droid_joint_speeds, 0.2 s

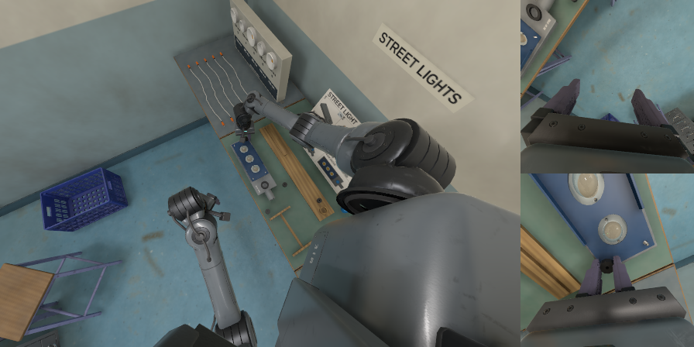R joints 24 31 0 45 -60 -57 98, 476 -493 855, 0 -1 -100, 84 55 0, 24. L joints 14 -7 -45 99 12 -115 34, 389 -53 1056, 0 0 -100, 0 100 0, 94. Torso joints 619. Base. Camera 183 -50 1726, 15 -32 -94, -91 -42 0

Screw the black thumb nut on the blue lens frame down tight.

[-0.16, -0.28, 0.67, 0.19, 0.30, -0.52, 1.47, 0.81, 0.00, 0.00, 0.00, 0.00, 0.00, 0.00, 0.00, 0.00, 0.000, 0.000, 0.000, 0.00]
